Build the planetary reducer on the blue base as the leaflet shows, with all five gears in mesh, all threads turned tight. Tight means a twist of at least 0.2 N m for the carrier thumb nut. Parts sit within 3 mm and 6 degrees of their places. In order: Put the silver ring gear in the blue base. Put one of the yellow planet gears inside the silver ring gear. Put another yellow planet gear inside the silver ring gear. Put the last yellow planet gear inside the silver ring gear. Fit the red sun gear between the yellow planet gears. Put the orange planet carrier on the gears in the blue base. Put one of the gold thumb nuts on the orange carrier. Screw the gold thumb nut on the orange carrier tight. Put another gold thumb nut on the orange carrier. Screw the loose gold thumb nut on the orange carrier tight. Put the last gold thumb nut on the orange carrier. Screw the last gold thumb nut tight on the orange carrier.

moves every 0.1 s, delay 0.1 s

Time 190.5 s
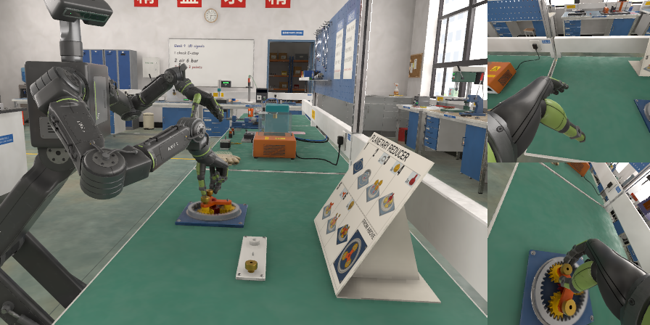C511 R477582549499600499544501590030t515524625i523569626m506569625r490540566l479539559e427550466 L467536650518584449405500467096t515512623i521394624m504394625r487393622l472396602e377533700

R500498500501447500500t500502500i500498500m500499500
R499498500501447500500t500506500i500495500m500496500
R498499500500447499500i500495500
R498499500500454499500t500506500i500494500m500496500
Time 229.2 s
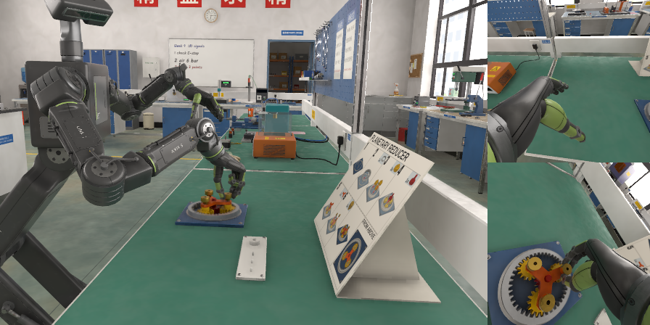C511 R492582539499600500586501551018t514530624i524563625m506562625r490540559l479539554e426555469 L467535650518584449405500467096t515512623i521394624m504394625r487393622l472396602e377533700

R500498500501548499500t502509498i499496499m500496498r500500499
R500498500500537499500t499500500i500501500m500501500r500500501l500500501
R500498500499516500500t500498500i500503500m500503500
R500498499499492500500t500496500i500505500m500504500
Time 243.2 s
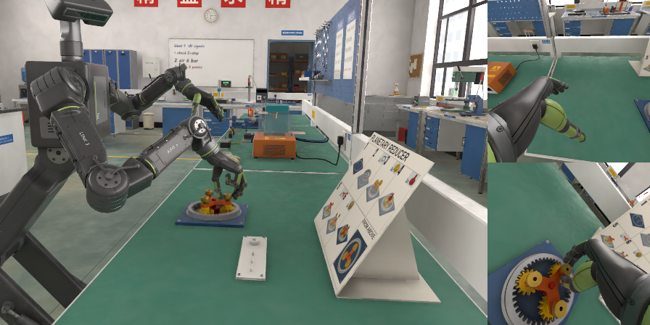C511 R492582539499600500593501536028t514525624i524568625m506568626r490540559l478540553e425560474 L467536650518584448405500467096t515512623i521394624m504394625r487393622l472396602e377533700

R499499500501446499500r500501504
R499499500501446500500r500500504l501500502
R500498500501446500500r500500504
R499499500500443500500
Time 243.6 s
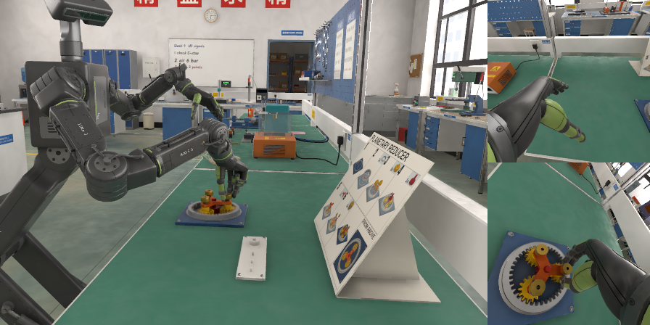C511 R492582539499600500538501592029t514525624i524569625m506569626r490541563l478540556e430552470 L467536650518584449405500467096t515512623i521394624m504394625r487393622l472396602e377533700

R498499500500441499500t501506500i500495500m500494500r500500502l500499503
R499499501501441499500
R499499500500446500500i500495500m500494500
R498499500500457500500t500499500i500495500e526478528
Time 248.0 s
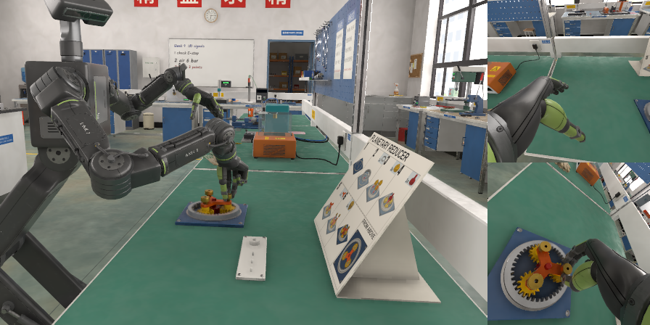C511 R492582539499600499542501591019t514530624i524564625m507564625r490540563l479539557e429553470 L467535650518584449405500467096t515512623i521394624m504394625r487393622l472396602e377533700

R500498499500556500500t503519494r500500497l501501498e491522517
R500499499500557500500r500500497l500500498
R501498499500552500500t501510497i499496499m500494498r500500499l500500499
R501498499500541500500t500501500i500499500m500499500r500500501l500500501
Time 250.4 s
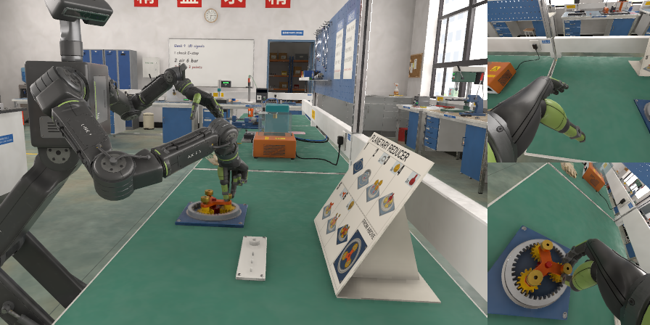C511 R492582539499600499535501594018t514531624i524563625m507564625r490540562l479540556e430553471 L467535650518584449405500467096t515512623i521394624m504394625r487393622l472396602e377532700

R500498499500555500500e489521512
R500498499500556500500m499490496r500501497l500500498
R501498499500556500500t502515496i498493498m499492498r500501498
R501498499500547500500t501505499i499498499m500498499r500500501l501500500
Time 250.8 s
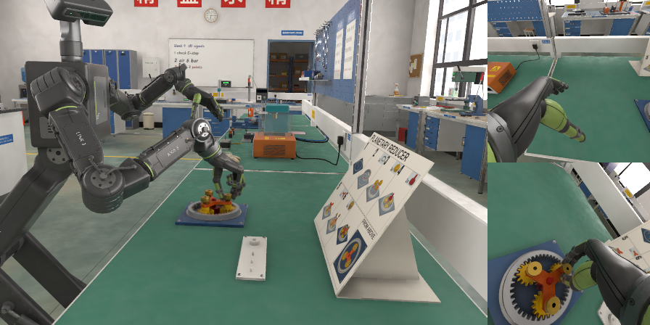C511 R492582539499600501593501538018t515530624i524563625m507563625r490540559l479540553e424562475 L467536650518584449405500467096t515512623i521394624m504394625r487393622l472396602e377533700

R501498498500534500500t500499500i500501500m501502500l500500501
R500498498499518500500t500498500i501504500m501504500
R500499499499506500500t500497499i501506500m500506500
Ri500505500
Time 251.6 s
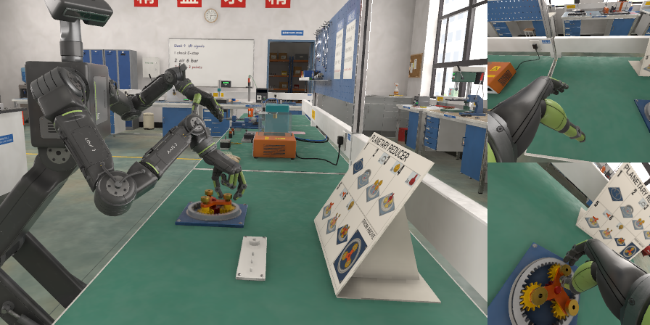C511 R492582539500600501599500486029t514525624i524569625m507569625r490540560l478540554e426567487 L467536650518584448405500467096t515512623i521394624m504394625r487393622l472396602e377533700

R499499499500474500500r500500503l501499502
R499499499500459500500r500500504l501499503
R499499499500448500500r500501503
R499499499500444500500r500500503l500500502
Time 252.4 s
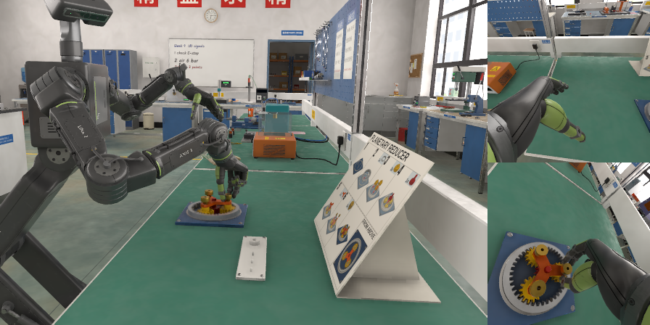C511 R492582539499600499540501592029t515525625i524569625m507569625r491540566l479539559e428554470 L467536650518584449405500467096t515512623i521394624m504394625r487393622l472396602e377533700

R499499500501443500500t500505500
R499498500501451500500t500504500i500495500m500495500
R498499500500464499500i499500500m500495500
R498499500500489499500i499499499m500499499
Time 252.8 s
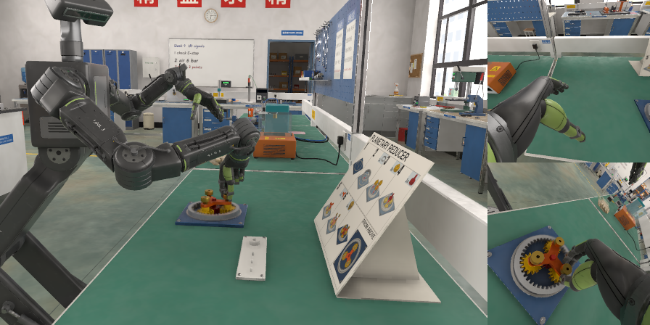C511 R492582539499600501465499594021t515528625i524564626m507564626r490540566l479539560e440549480 L468536650518584449405500467096t515512623i521394624m504394625r487393622l472396602e377533700

R499499499500514500500t500511497i499496499m499497498r500500498l500501498
R499499498500536500500t501519494i499492498m499494497r500500497l501500497
R499499499500551500500t502521493i499491498m499492497l501500497
R499499499500556500500i499490497m500491497r500500497l501501497
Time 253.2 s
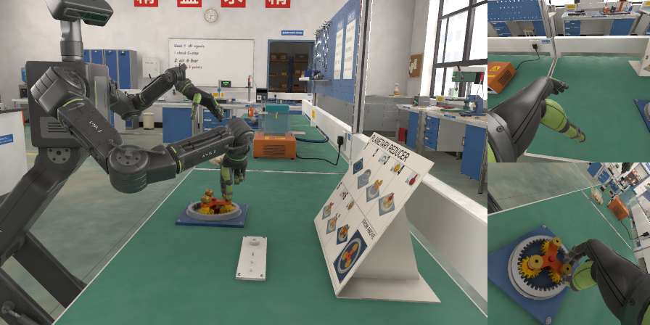C511 R492582539500600500504500600018t514530624i524564625m506563625r491540563l479539557e434551475 L467535650518584448405500467096t515512623i521394624m504394625r487393622l472396602e377533700

R499499500501556500500r499500497l501500497e471518488
R500499500501556500500i498490497l500500498e476525502
R500499500500556500500t504519494r500500497l500500498
R500499499500557500500
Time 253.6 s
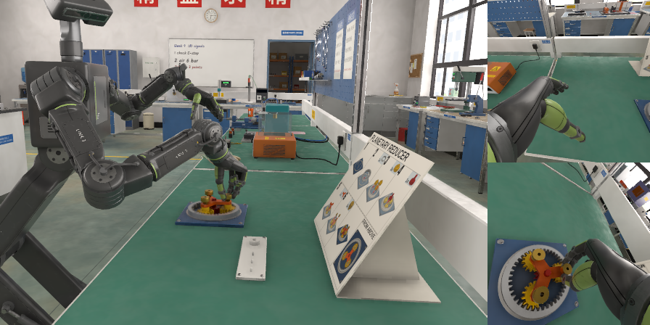C511 R492582539499600500570500571018t514530624i524563625m506563625r490540561l479539555e425558472 L467535650518584449405500467096t515512623i521394624m504394625r487393622l472396602e377533700

R500499499500558500500t504518494l500500498
R501498499500551500500t501509498i499495499m500496499l500500499
R501498499499540500500t499500500i500501500m500501500r499500501l500500501
R500498499499517500500t499498500i500503500m500503500
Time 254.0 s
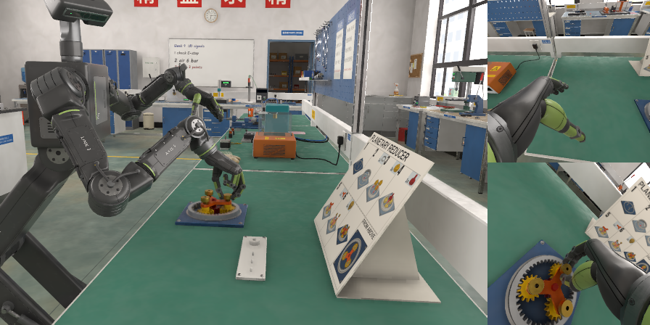C511 R492582539499600501600501501019t515529624i524563625m506563625r490540559l479539553e424566482 L467536650518584448405500467096t515512623i521394624m504394625r487393622l472396602e377533700

R500499499499491500500t500497500i500505500m500505500
R500499498499468500500m500504500
R499500498499452500500m500503500
R498499499500444500500
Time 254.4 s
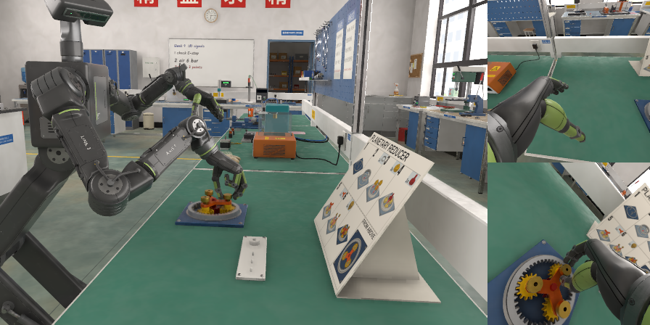C511 R492582539499600500597501523027t514526625i524568625m506567625r490540560l478540554e424566481 L467536650518584448405500467096t515512623i521394624m504394625r487393622l472396602e377533700

R499498500501443500500t500499500i500501500m500501500r500500502l500500502e504479479
R500499500501444499500m500501500l501499504
R500499500501444499500t501499500
R499499500500443500500t501506500i500495500m500496500r500500504l501500504
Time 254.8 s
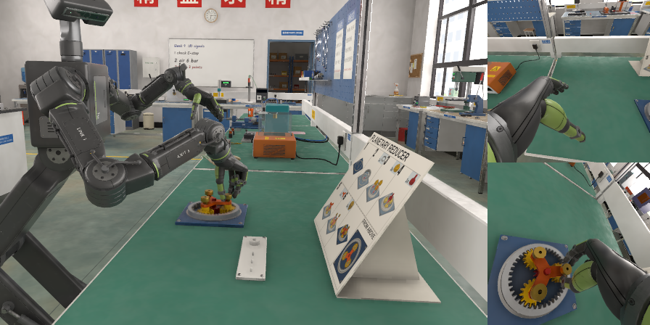C511 R492582539500600499547501588029t514525624i524569625m506569625r490540562l479539557e426557472 L467536650518584449405500467096t515512623i521394624m504394625r487393622l472396602e377533700

R499499500500443500500t501506500i500495500r500500504e532487524
R499499500501447500500i500495500m500495500
R499498500501458500500t500500499i499500500m500495500
R499498500500478500500t499500500i500501500m500495500
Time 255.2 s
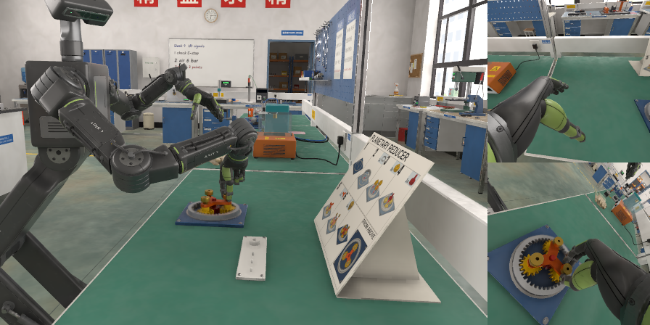C511 R492582539499600501464499593021t516528625i524565626m506564625r490540566l479539560e441549482 L468536650518584449405500467096t515512623i521394624m504394625r487393622l472396602e377532700

R498499499500505500500t500508498i500496499m500498499r500500499l500500499
R498499499500528500500t501515496i499492498m500497498r500500497l500500497
R499499498500545500500t501512497i499494499m500499498l501500497
R499499499500555500500t503513497m500496498r500500497
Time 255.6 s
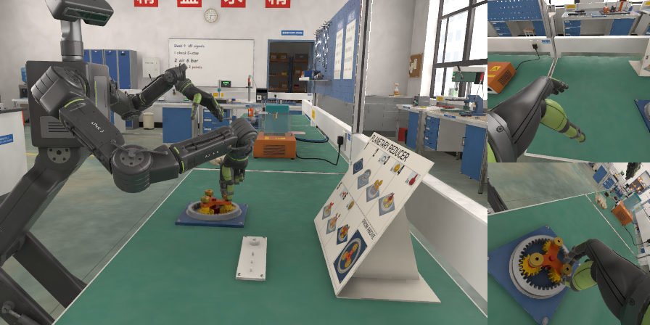C511 R492582539499600500485500599019t513529624i524564625m506563625r490540564l479539558e439550480 L468536650518584448405500467096t515512623i521394624m504394625r487393622l472396602e377532700

R499499499500557500500t504514497i499494499m500495498r500500497l501501497
R499499500500557499500t506516495i499492497m499492497
R500499500500556499500t506515496r500500497e482516499
R500499500501556500500t507516495i498491497r500501497l500500498
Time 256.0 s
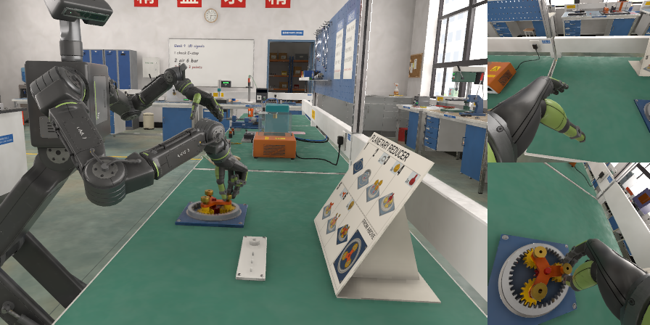C511 R492582539500600499564501577017t512531624i524564625m506564625r490540561l479540555e427556471 L467535650518584449405500467096t515512623i521394624m504394625r487393622l472396602e377532700

R500499499501558500500t509518494i498491497m500492497l500500498
R500498500501555500500t511519494i497489497r500501497l500500498
R499498502500545500500t512518494m500497499l500501498
R498498504500531500500t513517495m500498500r500501498
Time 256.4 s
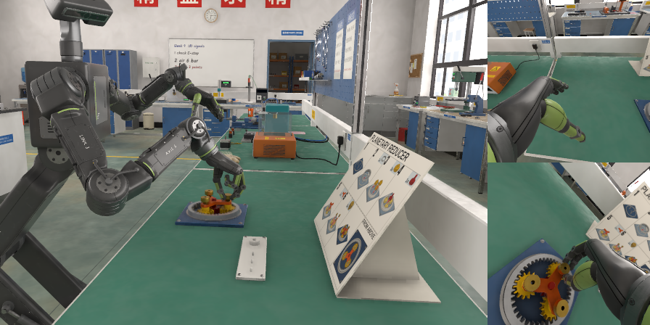C511 R492582538500600501600500499011t509534623i524563625m506556622r490541557l478540552e425566482 L468535649518584449405500467096t515512623i521394624m504394625r487393622l472396602e377533700

R499498504500516500500t514517495m500499500
Rt515516495r500502499l500501499
hold
Ri499489496
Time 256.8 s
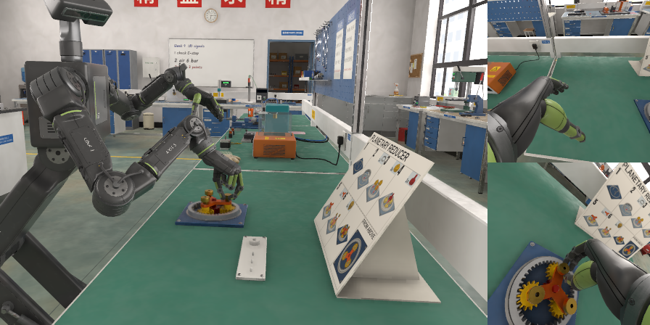C511 R492582537500600500599500485010t509534623i523563625m506556622r490543556l478542551e426567486 L467535649518584449405500467096t515512623i521394624m504394625r487393622l472396602e377533700

Rt511510497i499493498
Rt503502500i500498500r500499500
Rt500499500i500502500m500502500
Rt501497500i500504500m500504500
Rt503493500i500507500m500508501r500500501l500499501
Rt507491501i500507500m500512502r500498503l500500503
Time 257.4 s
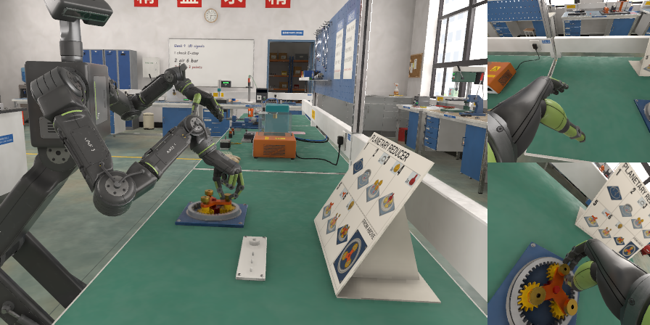C511 R492582538501600501599500485015t506531623i523564625m506558622r490542556l478542551e426567486 L467536650518584449406500467096t515512623i521394624m504394625r487393622l472396602e377533700

Rt510492501i500503500m501513502r500499506l500499503
Ri500501500m501507502l501498506
R499500499500496500500t503500500i500499500m500501501r500500503
R499499499500487500500t500502500r500500502l500500503
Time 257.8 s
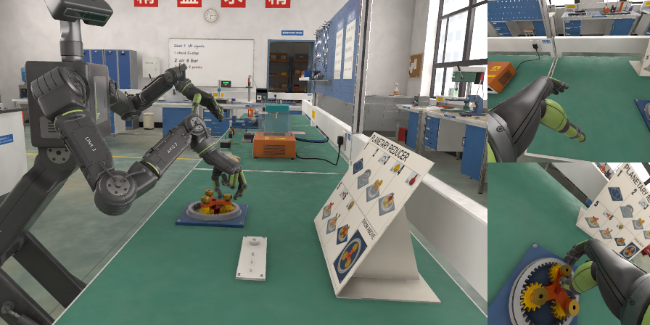C511 R492582539500600501599500485034t515522624i523570625m506571625r490541561l478540555e426567487 L467536650518584448406500467096t515512623i521394624m504394625r487393622l472396602e377533700

R499499499500475500500r500500502l500500502
R499499499500461500500
R499499499500455500500r500500502
R499498499500462500500r500500502l501500501
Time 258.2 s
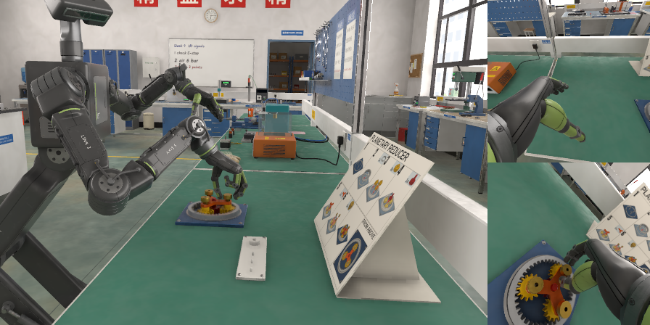C511 R492582539500600500598500522031t515524624i523570625m506570625r490541563l478540559e424564478 L467536650518584448405500467096t515512623i521394624m504394625r487393622l472396602e377533700

R499498499501473499500t500504500i500495500m500496500r500499502
R500499500501486499500
Rt500504500i500495500m500495500
R499499500t500504500i500495500m500495500
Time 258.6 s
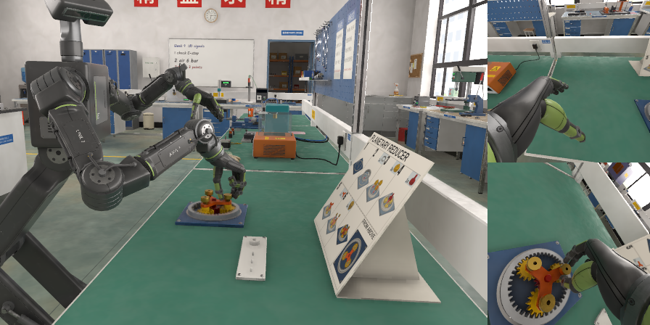C511 R492582539500600500580500560025t515526624i523566625m506567625r491540566l479539559e424559472 L468536650518584449405500467096t515512623i521394624m504394625r487393622l472396602e377533700

Rt500499500i500495500m500495500
R499499499i500499500m500495500
R499499499t500503499i500498499m500499499
Rt501516496i499492497m500494497r500501498l500500499
Rt502525492i498488496m500490495r500500497l500500497
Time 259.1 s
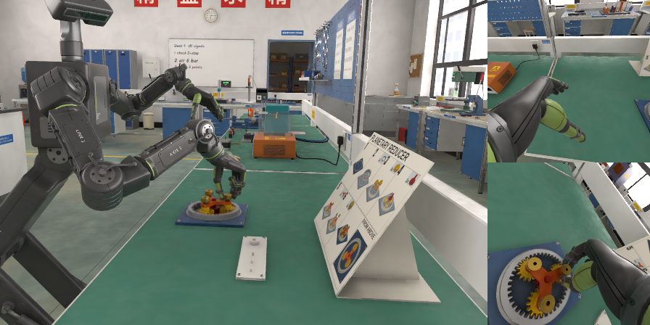C511 R492582539500600500580500560019t515528624i524563625m506562625r490540565l479540559e424559472 L468536650518584448405500467096t515512623i521394624m504394625r487393622l472396602e377533700

Rt502523493i498488496
R499499499500501500500r500500497
R499499500500506500500r500500497l501500498
R499499500500513500500l501501498
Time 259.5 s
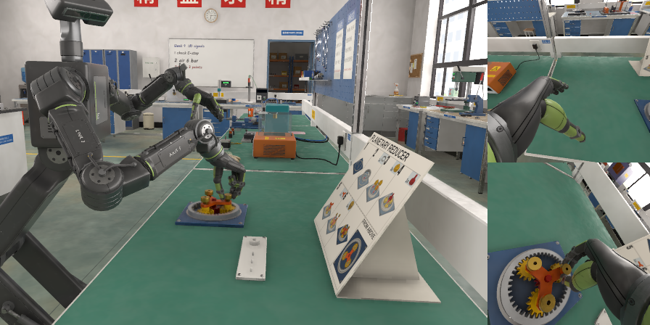C511 R492582539500600500583500556018t515529624i524562625m506561625r491540562l479540556e424559472 L467536650518584449405500467096t515512623i521394624m504394625r487393622l472396602e377533700

R499499499500519500500i498488496r499500497l500501498
R499499499500524500500t504521493l500500498
R499499499500526500500t506524492i497487496m499488495r500501497l500500498
R499499498500526500500t508527490i497486495m499486494l500501498
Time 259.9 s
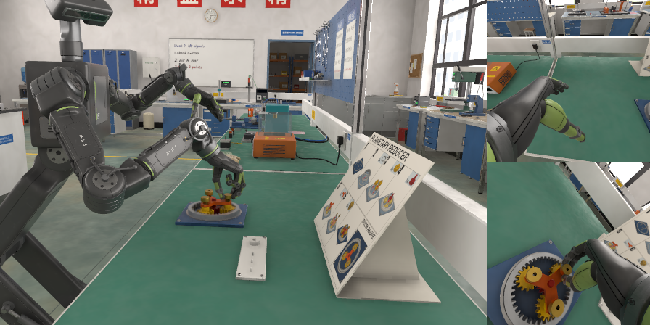C511 R492582539500600501595500531017t510530624i524561625m507562625r490540559l479540554e424562475 L467536650518584449405500467096t515512623i521394624m504394625r487393622l472396602e377533700

R500499498500526500500t511530488i497485494m499484492r500501498l500501498
R500499498500525501500r499501499
R499499498500520501500t514530488r499501499l500501499
R499499498500514500500
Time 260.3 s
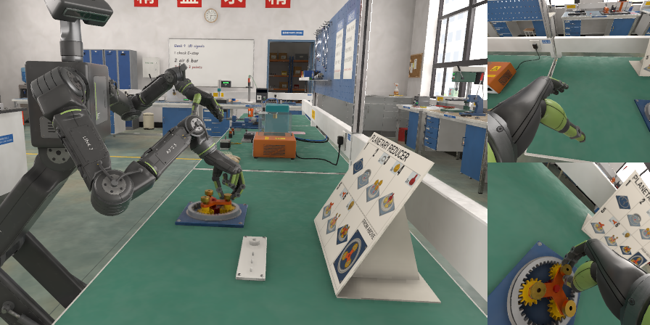C511 R492582539500600501600500495016t508530623i525560625m507562625r490541557l478541552e425566483 L467536650518584448405500467096t515512623i521394624m504394625r487393622l472396602e377533700

R499499498500508500500
Rt515530487i496485494m499486493r500502499
hold
Rt516530488i496484494m499486494
Rt511520493i497489496m499491496
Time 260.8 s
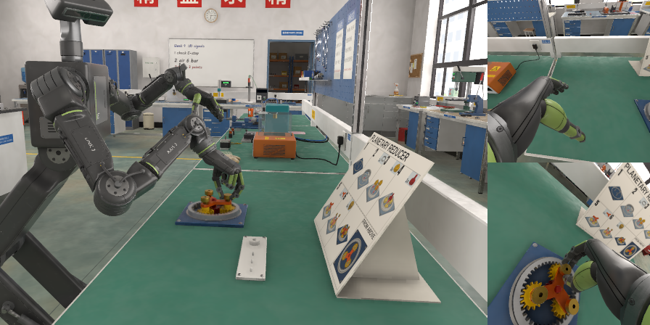C511 R492582539500600501599500486015t509531623i525561625m507561624r490543556l478542551e426567486 L467536650518584448405500467096t515512623i521394624m504394625r487393622l472396602e377533700

Rt503505499i499497499m500498499r500499500
Rt500498500i500501500m500501500
Rt500497500i500504500m500503500
Rt501494500i500507500m500506500r500500501l500500501
Rt505493500i500508500m500509500r500500503l501498503
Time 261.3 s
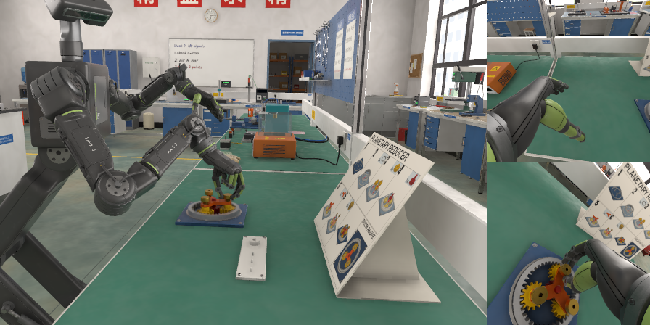C511 R492582539500600501599500485021t508528623i526564625m507563625r490542556l478542551e426567486 L467536650518584448405500467096t515512623i521394624m504394625r487393622l472396602e377533700

Rt505495501i499506500m500506501r500499504l501497504
Rt505499501i498502500r500498507l500499504
R499499499500497500500t503503500i498499500m500499500r500498507l500499506
R500499499500487500500t502508499i499496500m500497499r500499504l501500503
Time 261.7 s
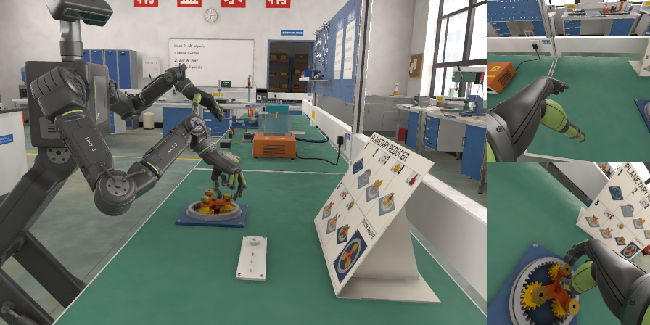C511 R492582539500600501599500486033t514523624i524570625m507570625r490541562l478540556e426567487 L467536650518584448405500467096t515512623i521394624m504394625r487393622l472396602e377533700

R500499499500474500500t501502500i500501500m500499500r500500503l501499503
R499499499500461499500t500499500i500501500
R499499498500455499500t500497501
R499499498500461499500
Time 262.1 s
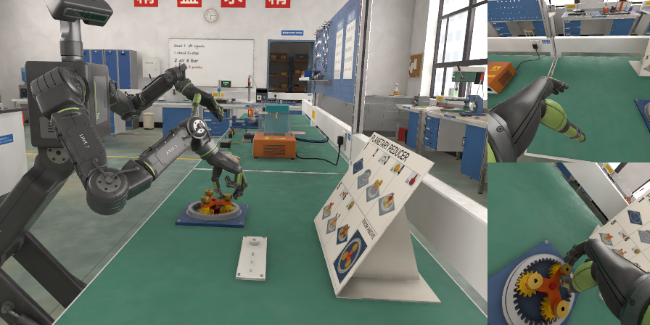C511 R492582539500600500595500530029t515525624i524570625m507569625r490540566l479539560e424564478 L467536650518584448405500467096t515512623i521394624m504394625r487393622l472396602e377533700

R500498499501473499500t500503500i500496500m500495500
R500498500501487500500t500505500
Rt500506500i500496500m500495500
Rt500504500i500496500m500495500
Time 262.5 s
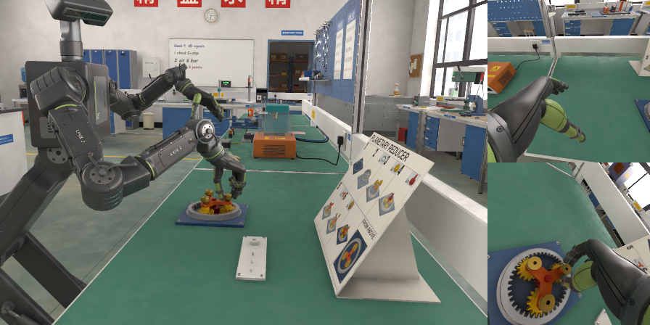C511 R492582539500600500580500560023t515527625i524566625m507564625r490540566l479539560e424559472 L468536650518584448405500467096t515512623i521394624m504394625r487393622l472396602e377533700

Rt500499500i500496500m500495500
Ri500496500m500499500
Rt501510498i499497499m499496498r500500499l500500499
Rt502523493i498492497m499491495r500500497l500500498
Rt503529490i498488496m499487494l501500497
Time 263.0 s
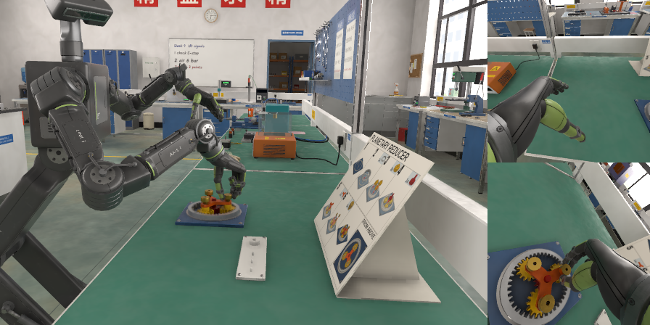C511 R492582539500600500580500559020t515528625i524564625m506562625r490540566l479539559e424559472 L468536650518584448405500467096t515512623i521394624m504394625r487393622l472396602e377533700

Rt503523492i499490496m500490495r500500497
R499499500500501500500i499489497m500489496r500500497l501501497
R499499500500506500500r500500497
R499499500500513500500i498489497r500500497l500500498
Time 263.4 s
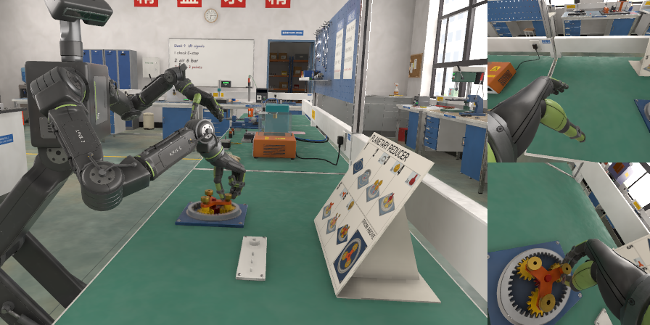C511 R492582539500600500581500558017t514530624i524563625m507561625r490540562l479539556e424559472 L467536650518584449405500467096t515512623i521394624m504394625r487393622l472396602e377533700

R499499500500519500500t503524492m499488495r500500497l500500498
R499499500500524500500t505525491i498488496l500500498
R499499499500526500500t507528489i497487495m499486493r500501497l500501498
R499499499500526500500t510531487i497486494m499484492l500501498
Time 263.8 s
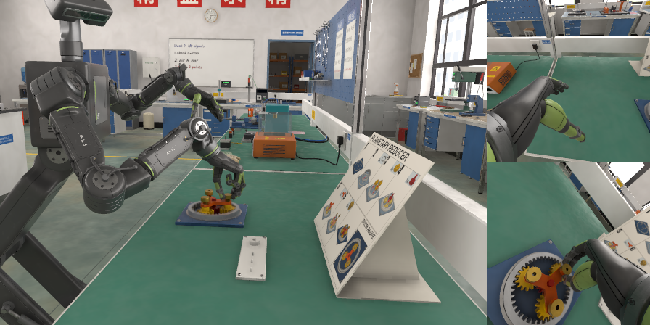C511 R492582539500600500595500531016t510530624i525562625m507562625r490540559l479540553e424562475 L467536650518584449405500467096t515512623i521394624m504394625r487393622l472396602e377533700

R499499499500526500500
R499499499500525500500t513531487i497487495r499501499l500501499
R499499498500520500500m498483492
R499499498500514500500t517530488r500502499l500501499
